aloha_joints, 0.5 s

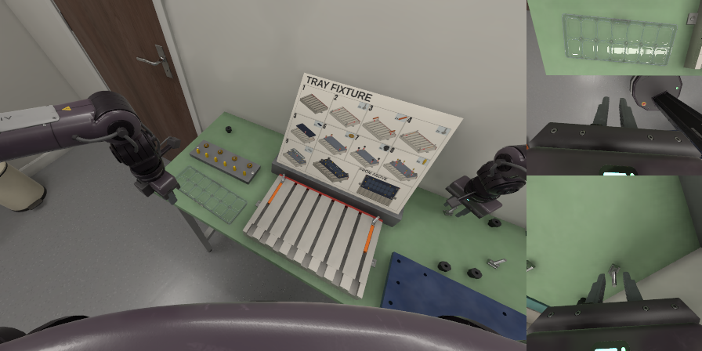R joints 85 73 -117 67 -54 -2 153, 453 -622 38, 10 -22 -97, 90 43 0, 32. L joints 103 57 -115 110 -74 1 -73, 437 266 136, 0 0 -100, -57 -82 0, 18. Torso joints 819. Base. Head 0 54. Camera 129 -2 670, 58 0 -81, 0 -100 0
[1.792, 0.997, -2.015, 1.927, -1.289, 0.020, -1.272, 0.16, 1.492, 1.269, -2.045, 1.171, -0.936, -0.033, 2.666, 0.29, 0.819, 0.000, 0.000, 0.000, 0.000, 0.943]

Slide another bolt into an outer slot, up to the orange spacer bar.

[1.792, 0.998, -2.015, 1.927, -1.289, 0.020, -1.272, 0.16, 1.492, 1.269, -2.044, 1.174, -0.937, -0.035, 2.668, 0.00, 0.819, 0.000, 0.000, 0.000, 0.000, 0.943]
